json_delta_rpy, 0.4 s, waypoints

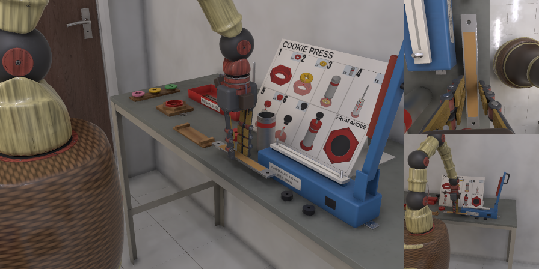R 515 -63 875, 1 0 -100, -100 -7 -1, 27. Base. Camera -62 -942 1385, 43 81 -40, 87 -49 -3

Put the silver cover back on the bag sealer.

{"arm": {"position": {"x": 13.6, "y": -26.8, "z": 80.6}, "rotation": {"roll": 0.1, "pitch": 0.3, "yaw": 0.0}, "grip": 0.13}, "base": {"forward": 0.1, "left": 0.0, "turn_left": 0.0}}
